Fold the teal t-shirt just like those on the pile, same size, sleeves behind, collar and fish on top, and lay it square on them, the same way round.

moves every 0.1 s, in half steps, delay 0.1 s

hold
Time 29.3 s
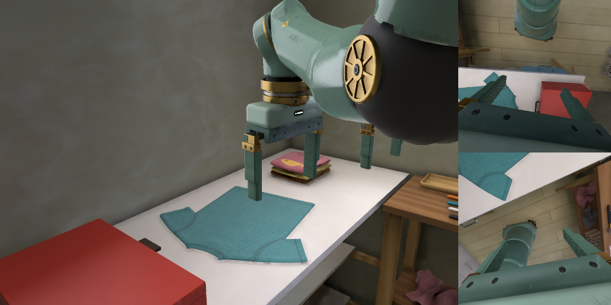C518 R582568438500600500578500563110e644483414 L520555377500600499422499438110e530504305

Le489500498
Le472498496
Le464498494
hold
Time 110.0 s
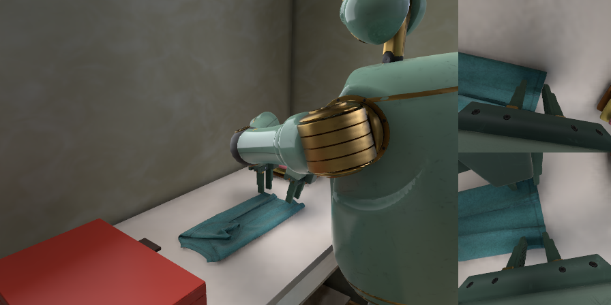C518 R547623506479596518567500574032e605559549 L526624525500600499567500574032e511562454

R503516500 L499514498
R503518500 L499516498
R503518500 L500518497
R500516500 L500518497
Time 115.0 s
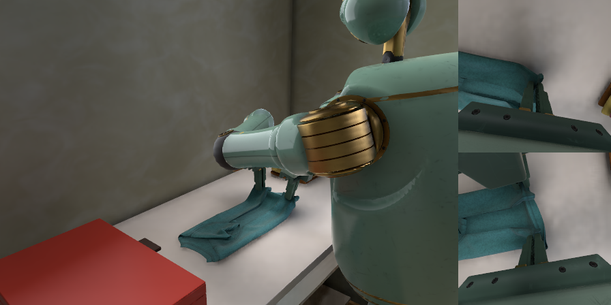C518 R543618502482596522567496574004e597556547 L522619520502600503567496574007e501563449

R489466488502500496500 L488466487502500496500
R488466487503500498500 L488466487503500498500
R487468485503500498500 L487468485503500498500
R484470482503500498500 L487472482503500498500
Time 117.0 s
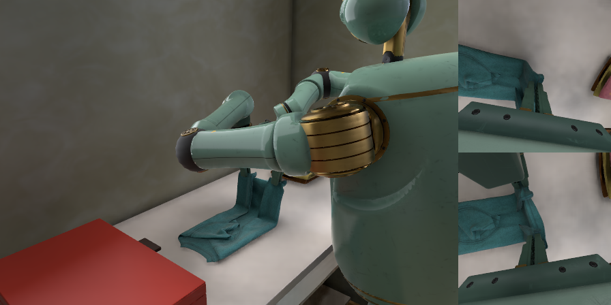C518 R532602490488595528566487574004e574538536 L510602508510599510566486573005e482557434

hold
hold
hold
hold
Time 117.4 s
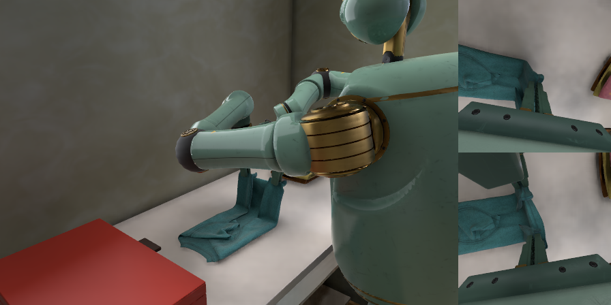C518 R532602490488595528566487574004e574538536 L510602508510599510566486573005e482557434

hold
hold
hold
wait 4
R494490492503500498500 L493490490
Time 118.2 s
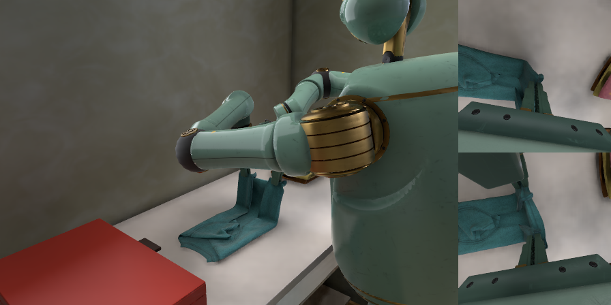C518 R532602490488595528566487574004e574538536 L510602508510599510566486573005e482557434

R485482483 L485482483503500498500
R482480479505500496500 L481480481
R483480480 L483482480502500496500
R484480482503500498500 L484480482502500496500
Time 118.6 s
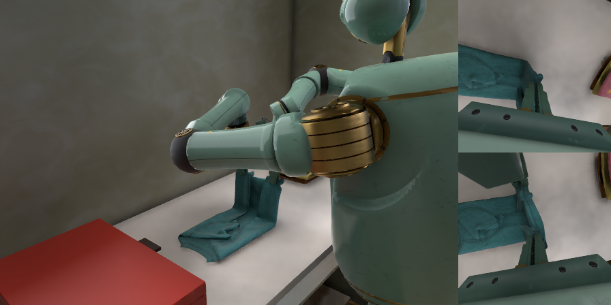C518 R529599487490595530566484573004e570535533 L507600505511599512566484573005e479557431

R484482482503500498500 L484480482505500496500
R483484480503500498500 L483484480
R483488480503500498500 L483490480503500498500
R484490482503500498500 L484492482
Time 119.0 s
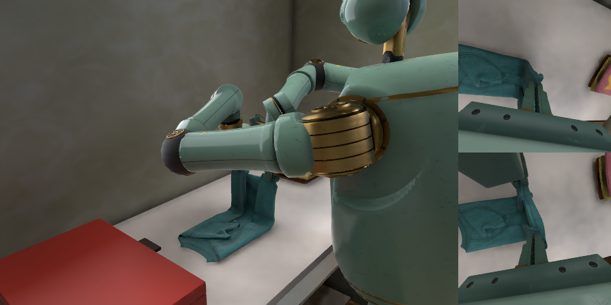C518 R526595484492594532566481573004e565531528 L504596501513598514566481573004e476556426

R484492482503500498500 L484492482502500496500
R483492483503500498500e481496474 L484490482
R483492480503500498500e482498476 L483490480502500499500
R483490480e484498477 L483490480502500499500
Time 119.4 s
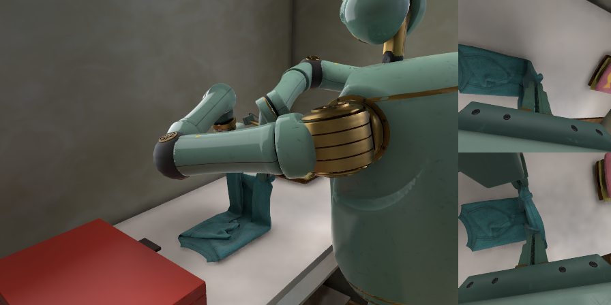C518 R522593480494594534565478572004e561528522 L500594497515598516565478572004e473556420

R485490483502500499500 L484492482503500498500
R492494489502500499500 L490494490
hold
hold
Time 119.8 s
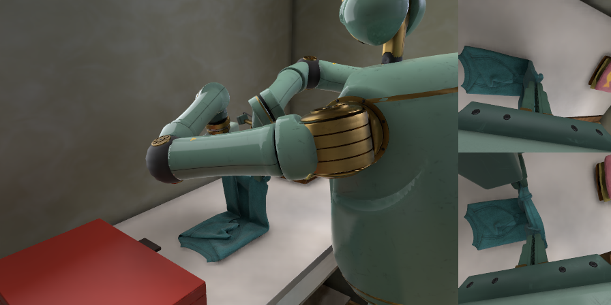C518 R518592477495593536565476572004e558528518 L497593494516597518565476572004e471556416

hold
hold
hold
hold
hold
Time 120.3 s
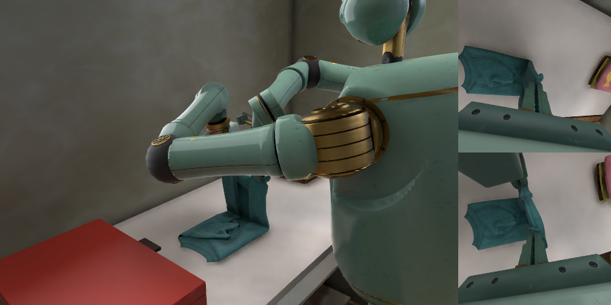C518 R519592477495593535565476572004e558528518 L497593494516597518565476572004e471556416

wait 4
R502498503 L504498502 B500501500
R505498506 L506500505 B500503500
R507500507 L507500507 B500505500
R509500509 L509498509 B500507500
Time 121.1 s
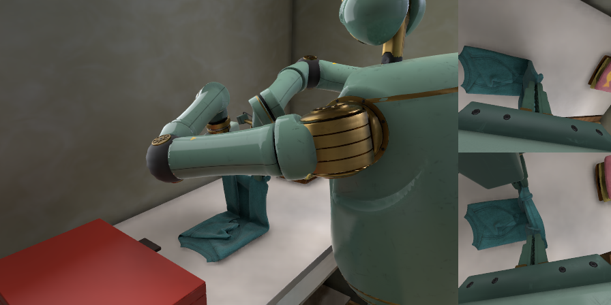C518 R519592477495593535565476572004e558528518 L497593494516597518565476572004e471556416

R510498510 L510498510 B500508500
R514498512 L512498513 B500509500
R516500515 L516500515 B500510500
R516500518 L517498517 B500512500
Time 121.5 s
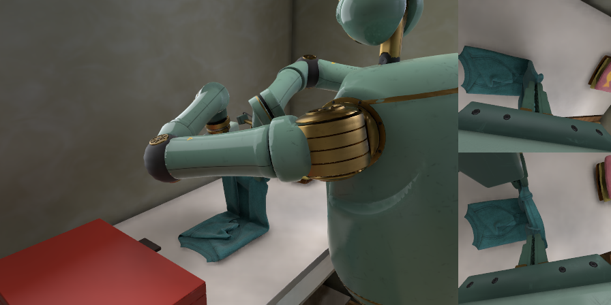C518 R519592477495593535565477572004e557527518 L497593494516597518565476572004e470556417

R517498520 L517498517 B500513500
R520498520 L519498519 B500514500
R521498522 L521500522 B500515500
R522500524e519506523 L522500524 B500516500
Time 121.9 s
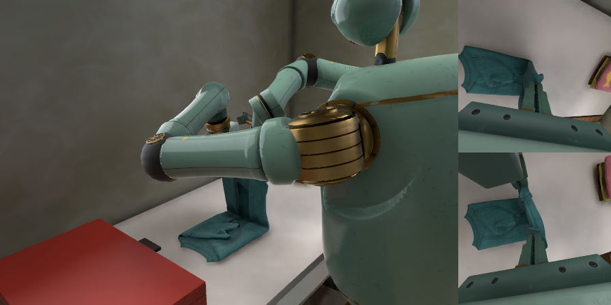C518 R519592477494593535565477572004e557526518 L497593494516597518565476572004e468555417

R522500524 L521500522 B500516500
R522500524 L522498524 B500516500
R525498524 L525498524 B500517500
R525498524 L525498524 B500517500
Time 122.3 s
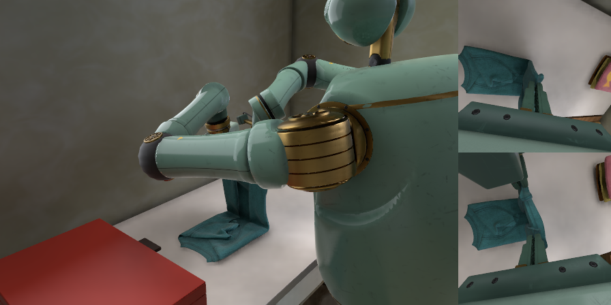C518 R519592477495593535565477572004e557527518 L497593494516597518565476572004e467555417

R522498524 L522498524 B500517500
R520500525 L523498525 B500517500
R522500524 L522498524 B500517500
R522498524502502499500e524504520 L521498522 B500516500
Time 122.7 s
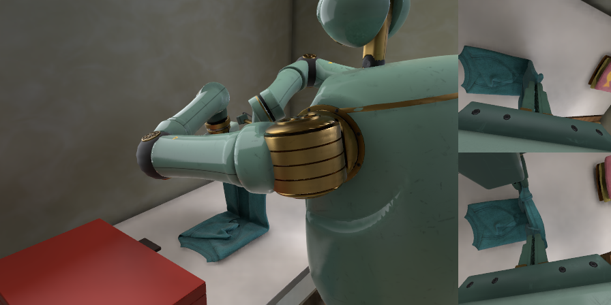C518 R519592477495593535565477572004e558526518 L497593494516597518565476572004e466554418

R521498522 L521498522 B500515500
R521500522 L521500522 B500515500
R521500519 L519500519 B500514500
R516498515 L517498517 B500512500
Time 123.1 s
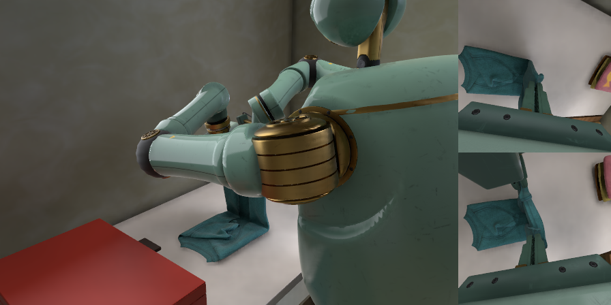C518 R519592477495593536566476572004e559527517 L497593494516597518565476572004e466553417

R515498517 L516498515 B500511500
R513500515 L516500515 B500510500
R511500512 L511500512 B500509500
R511500509 L511498509 B500508500
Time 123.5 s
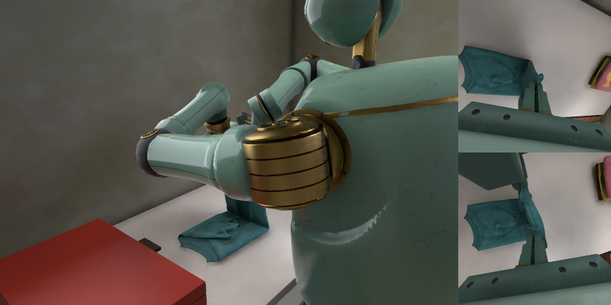C518 R518592477495593536566476571004e560527516 L497593494516597518565476572004e466553417

R509498509 L507498507 B500506500
R506498505 L506498505 B500504500
R505498504
hold
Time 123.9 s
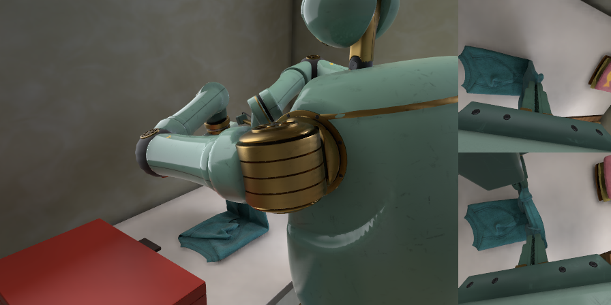C518 R518592476495593536566476571004e560527516 L497593494516597518565476572004e466553417

hold
hold
hold
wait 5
R493500490502500499500 L493500490502500499500
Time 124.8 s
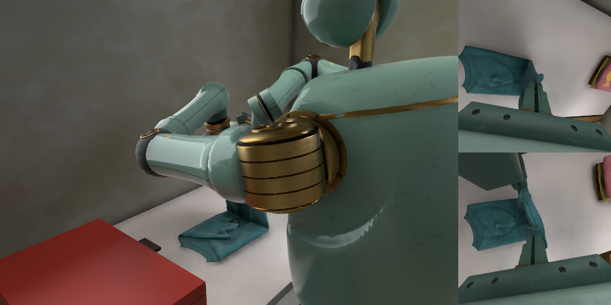C518 R519592477495593536566476571004e561527516 L497593494516597518565476572004e466553417

R484502482503500498500 L484502482
R477504475505500496500 L478502476503500498500
R477504475 L477504475502500496500
R477504472503500498500 L477506472502500496500
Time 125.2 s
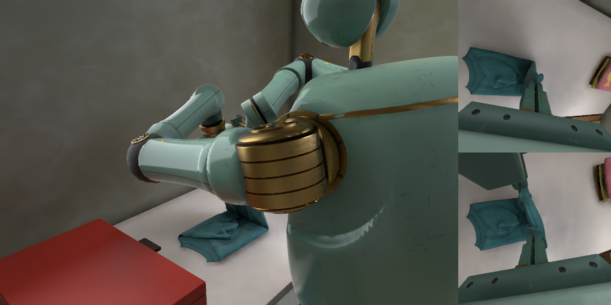C518 R515593473497592538565473571004e555526512 L493593490517596520565474572004e462554413

R476506470505500496500 L476508470505500496500
R473510470505500496500e457506465 L472510468505500496500
R472512468505500496500e459510463 L472512468504500495500
R472514468504500495500e459508461 L473514470502500496500
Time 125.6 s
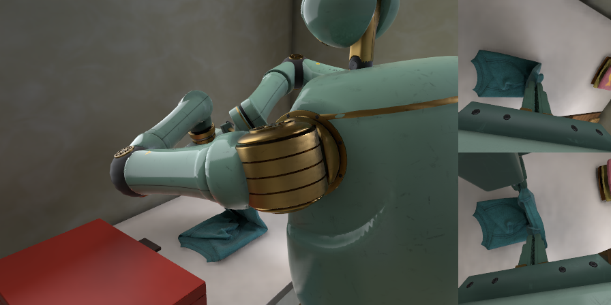C518 R509595467500591541565469570004e546526505 L488595484520595523564470571004e457558406

R474516467505500496500e459508458 L472514468505500496500
R474520467505498496500e463516463 L472518468505500496500
R473522470505498496500 L470522470505500496500
R474522472505500496500 L474524472504500495500
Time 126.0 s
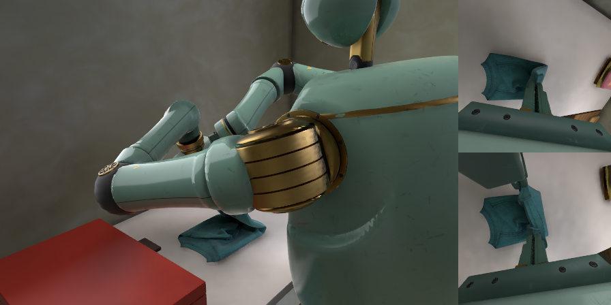C518 R503599460503590544563464569004e538528497 L482599478523594526563466570004e452562397

R474522472505500496500 L476524473504500495500
R477526472506500495500 L477526472505500496500
R478530474506500495500 L477528475505500496500
R481530477505500496500 L479530478505500496500
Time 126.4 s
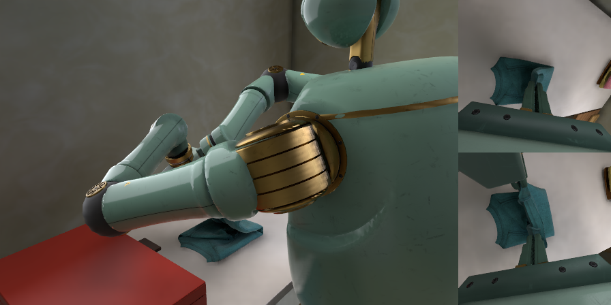C518 R498604455506588548562459567004e531531488 L476605472526592529562462569004e449567388

R483530480505500496500 L482530479505500496500
R484530482505500496500e485534469 L484530482505500496500
R485530483505498496500e486534471 L487530485505500496500
R488532487505498496500 L488532487505500496500
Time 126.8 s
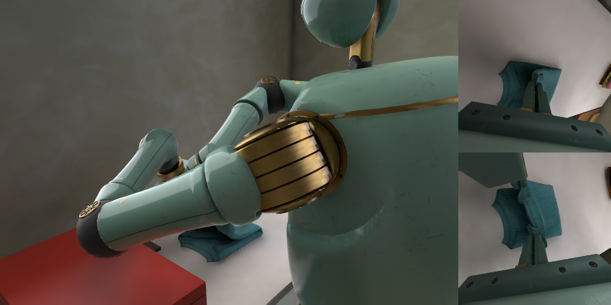C518 R494611451509586551561455565004e526537480 L472611468528591532561458567004e449573381

R491532487505500496500 L491532487504500495500
R493528490505500496500 L493530490505500496500
R494528492505500496500 L494528492505498496500
R496528495503500498500 L496526495505498496500
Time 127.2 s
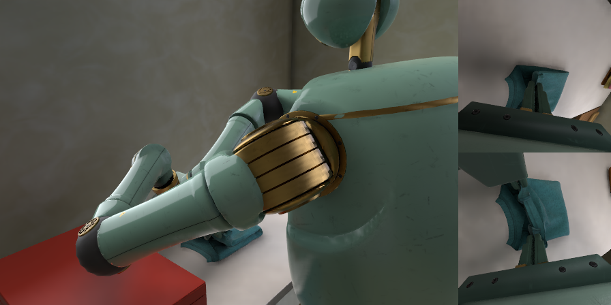C518 R492617449512583554559451564004e524543474 L470618466531589534560454566004e450577376

R499526496502500496500 L498526497503500498500
R498522497502500496500 L499524498503500498500
R499520498503500498500 L499520498503500498500
R500512500
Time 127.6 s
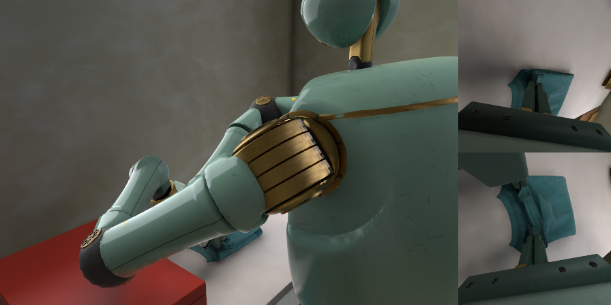C518 R491623448514582555558448563004e523547470 L470624465533587537558451565004e452581373

R502504499
hold
L502500499
hold
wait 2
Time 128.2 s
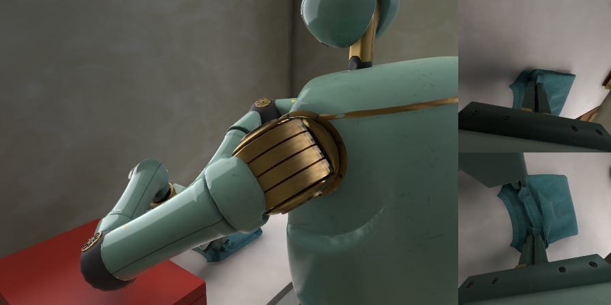C518 R491624448514582556558447562004e523549469 L470625465533587537558450564004e452582373

R505496504500500500514 L504496505500500500514
R507494507500500500513 L507494507500500500512
L507494507
hold
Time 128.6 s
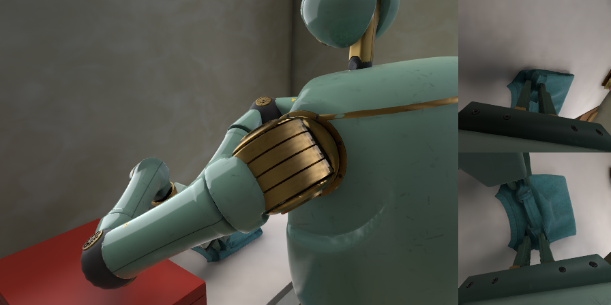C518 R492623449514582556558448563017e523548470 L470624466533587537558450564016e452582373

R502498499
L499500498
R496498495497500502500 L495498494497500502500
R490498490493500507500 L492498489494500505500
R488498487491500509500e505510511 L491498487493500507500
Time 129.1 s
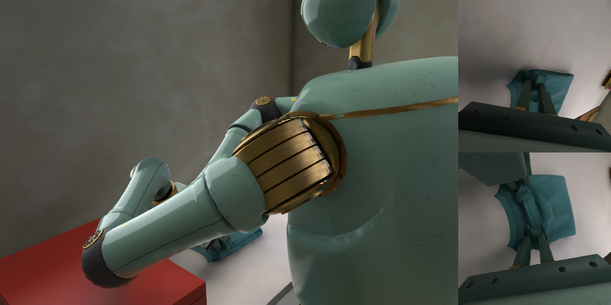C518 R492623448513582555558448563017e523548471 L470624466533587536558451565016e452581374

R491498487491500509500 L491498487491500509500
R491498487491500509500 L488498487491500509500
R489498488491500509500 L488498487490500507500
R488498487489500508500 L489498485492500506500
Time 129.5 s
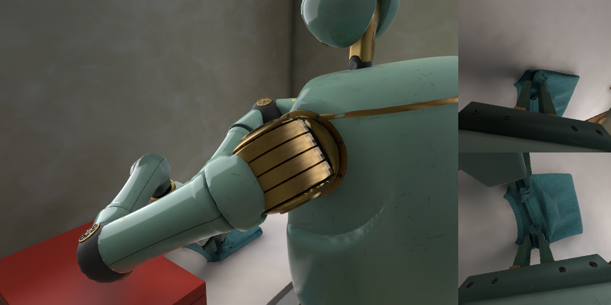C518 R489623446508586550561456566017e524549472 L468624463527591531561458568016e451579374

R489498485489498508500 L491498487493500507500
R491498487491500509500 L491498487491500509500
R489498488491500509500 L489498485490500507500
R488498487490500510500 L488496487490500507500
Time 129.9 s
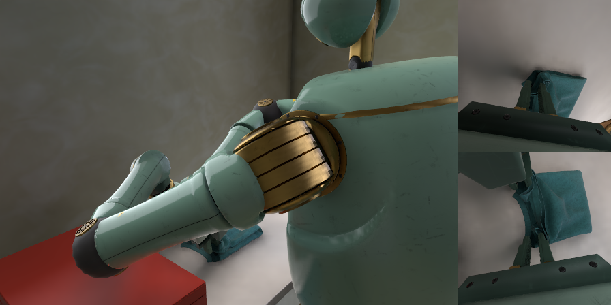C518 R487623443503590544563465569017e525550474 L465624460522594526563466570016e449577374

R491498487491500509500 L489498488493500507500
R494498492 L495498494495500504500
R498498497498500501500
hold
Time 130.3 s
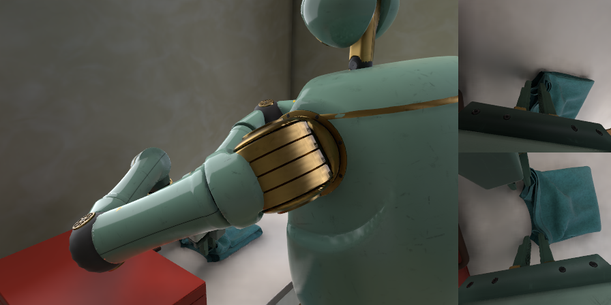C518 R484623441498592539565472570017e525551476 L463623458518596521564472572016e448575375

hold
hold
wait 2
R498494497495500504500 L496494495496500505500
R494488492493500507500 L493488490493500507500
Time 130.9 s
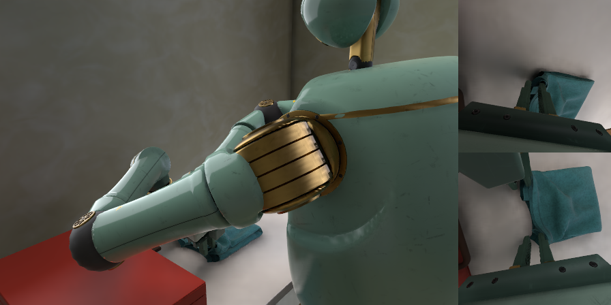C518 R484622441498592538565472571017e525551476 L463623458519596520564472572016e448574375

R492484489491500509500 L492484489491500509500
R492484489491500509500 L493484490490500507500
R496482495491500509500 L496482495490500507500
R504478502490500507500 L503478500491500509500
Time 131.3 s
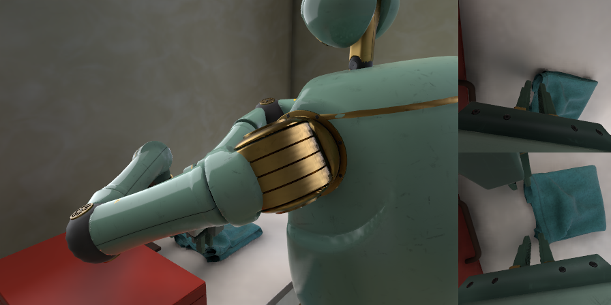C518 R483620439492594533567480572017e526550478 L461620456513598515565480573016e447571376

R506476505490500507500 L507476503491500509500
R507476507491500509504 L507476507491500509505
R512486513493500507500 L515486514490500507500
R520496520492500506500e525510541 L520494520492500506500
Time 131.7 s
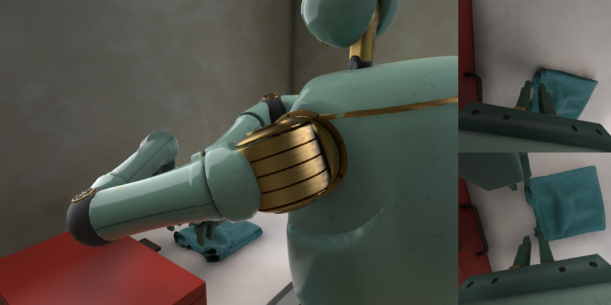C518 R483615440487595527567489573020e529548484 L462616457507599509566489574021e446566381

R523500525492500506500 L523500525492502506500
R524500527494500505500 L524500527492500506500
R524500527495500506500 L524498527493500507500
R522500524495500506500 L522498524495500506500
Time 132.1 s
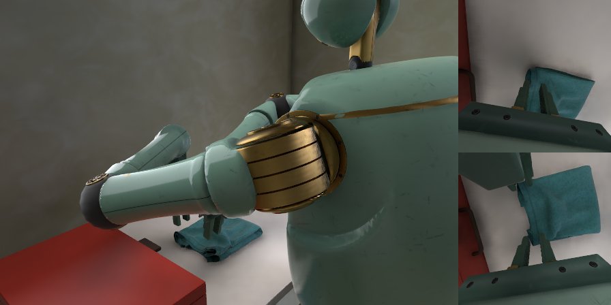C518 R488615445482596521568496573021e535550493 L466615462503600503567496574021e449564390

R515500514 L515498514
hold
R502498499500500500500 L500500497500500500500
L499500498
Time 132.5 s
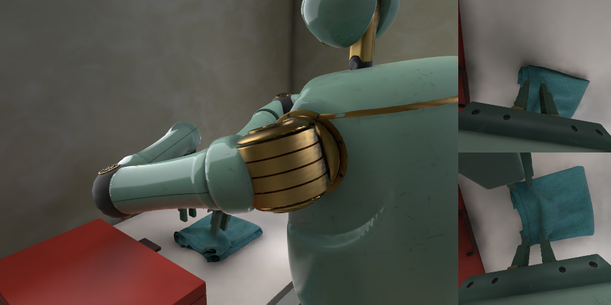C518 R491615448479596519568500574021e539550498 L470615465500600500567500574021e451563395

R500498500
R501500502 L503498500
R507502507498500501500 L507500507498500501500
R515504514496500501505 L516504515497500502504
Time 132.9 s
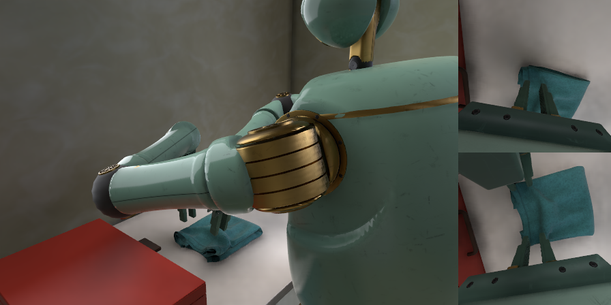C518 R491615448479596519568500574021e539550498 L470615465500600500567500574021e451563395

R522504524496500501500 L522506524497500502500
R526506526494500502500 L524506527498500504500
R528508529494500502500 L528506529496500505500
R531508532494500502500 L531506532495500506500
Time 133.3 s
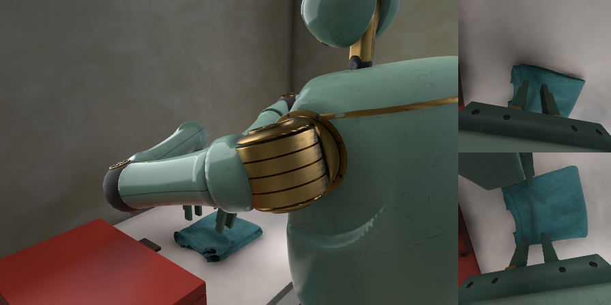C518 R495616452478596516568503574026e545552504 L473617469498600498567503574025e455563401

R532508534494500502500 L533506535495500506500
R533508535492500503504e559522537 L533508535496500505500
R533510535492500503500 L533508535495500504505
R533510535494500502500 L533508535495500504503
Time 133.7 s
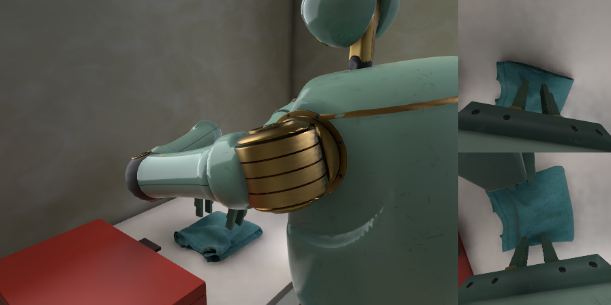C518 R502618459476597511567508573027e556555512 L480618477494600494567509574025e463562411

R532508534494498502500 L532508534496500505500
R531508532494498502500 L531508532496500505500
R530508530494500502500 L530506530496500505500
R527506527494500502500 L527506527496500505500
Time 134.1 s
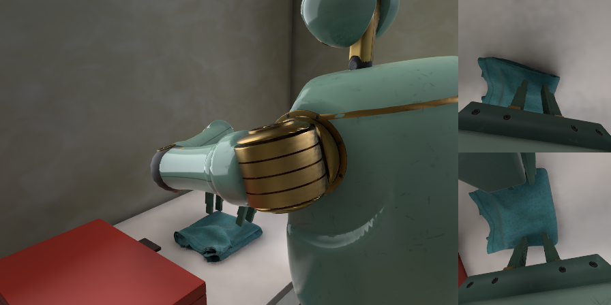C518 R509620466475597506567513573030e569558518 L487620484491599490566514574028e473561420

R524506522494500502500 L522506524
R519506519 L519504519500502503505
R511502512498500501500 L511502512500500503500
L505500504498500501497
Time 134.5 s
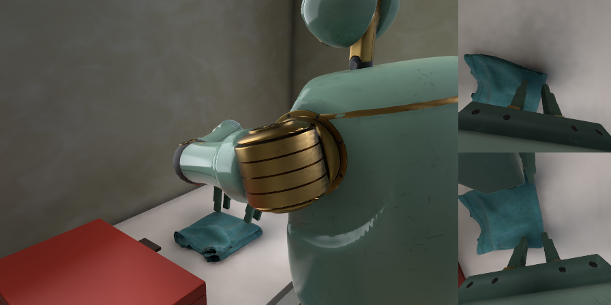C518 R513621471473596502566517573030e579559521 L492622489489599487566517573033e483561426

L500498500500500500500
hold
hold
hold
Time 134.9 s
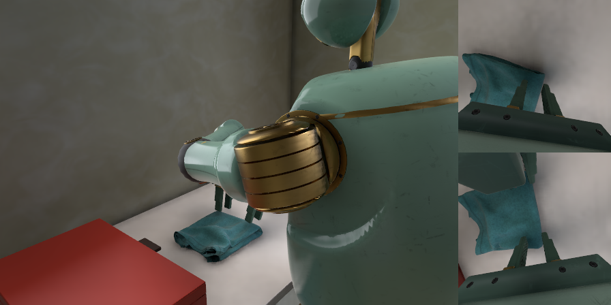C518 R514621472473596502566518573030e580559521 L492622490488598487566518573030e484560426

R500504500 L502504499
R499510498 L502510499
R500514497 L502514499
R502516499 L500516500
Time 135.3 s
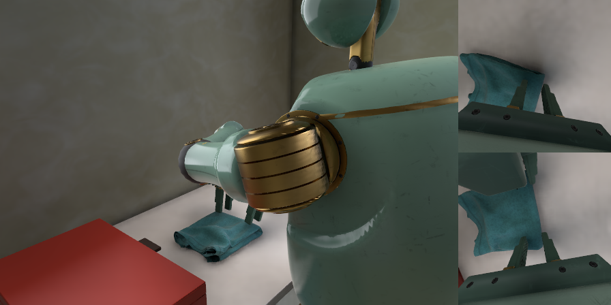C518 R514623472473596502566517573030e580560521 L492623490488598487566518573030e484561426

R502518499 L499518498
R500520500 L499520498
R499518498 L502518499
R499516498 L502516499
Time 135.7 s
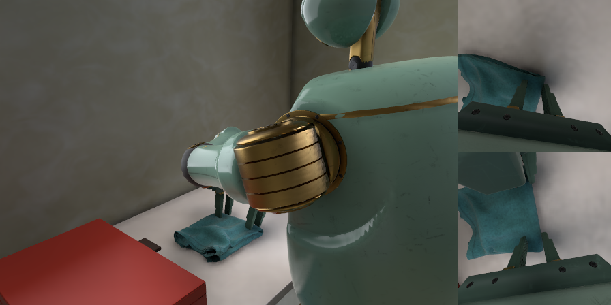C518 R514627472473596502566517573030e580563520 L492627490488598487566518573030e486563426

R502514499 L500514500
R502512499 L500514500
R500508500
R500504500
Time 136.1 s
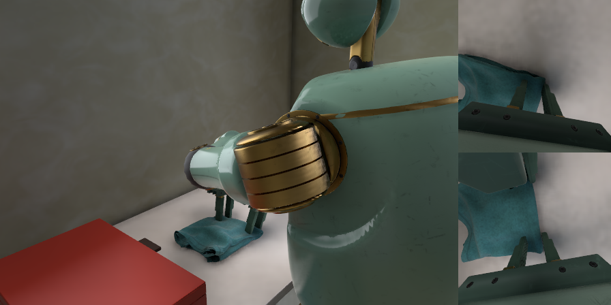C518 R514629472473596502566518573030e580564520 L492630490488598487566518573030e487564426

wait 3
R500504500
R499504498500500500497 L499504498500500500497
R498504497500500500507 L498504497
R498504497500500497497 L496504495500500500496
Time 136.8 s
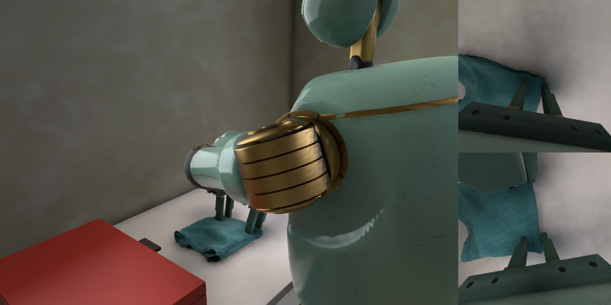C518 R514629472472596501566518573027e581565520 L492630490488598487566518573028e487564426

R498504497 L495504494
R498504497502502499496 L495504494500500500496
R498504497
R498504497500500500496 L496504495500500500496
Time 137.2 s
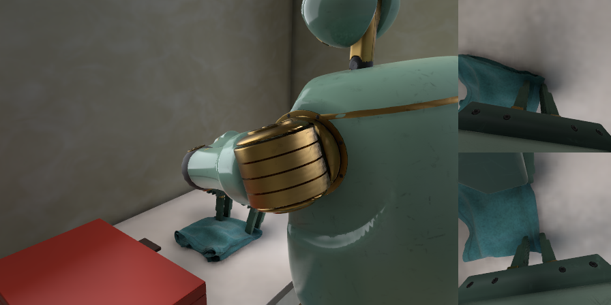C518 R513629471473596502567518572021e579565519 L492630489488598487566518573022e486564426

R498504497 L496504495
R498506497499500498495 L495506494499500498495
R496506495
R498506497502500499496 L495506496500500500496
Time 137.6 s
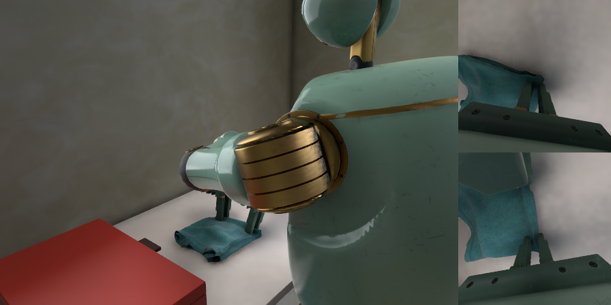C518 R513629470472596501567518572015e579565519 L491630488488598487566518573015e485565425

L495506496
R499506498500500500496 L495506496500498500497
R499506498499500498500
R502508499499500498497 L497506500500500500497
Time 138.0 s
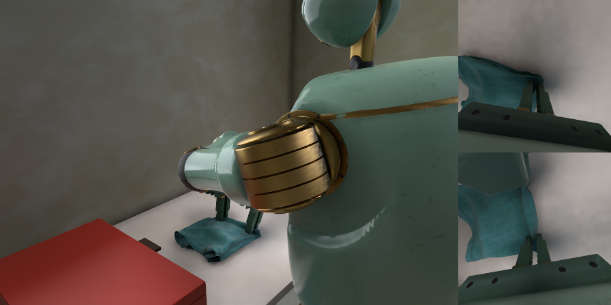C518 R512629470472596502566518573010e578565519 L491630488488598487566517573010e484565425

hold
hold
hold
L498506497
hold
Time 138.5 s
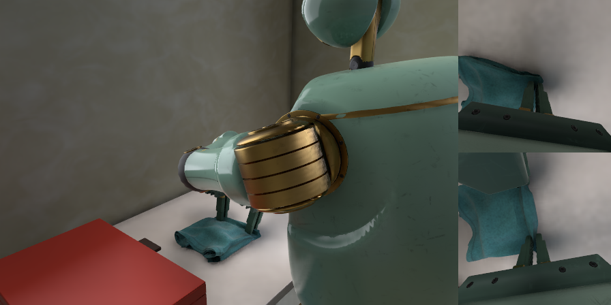C518 R512629470472596501566518572008e578565519 L491629488488598487566517573006e484565425

L499506498500500500490
hold
hold
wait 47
R499496498504500495500 L496496498502498496500
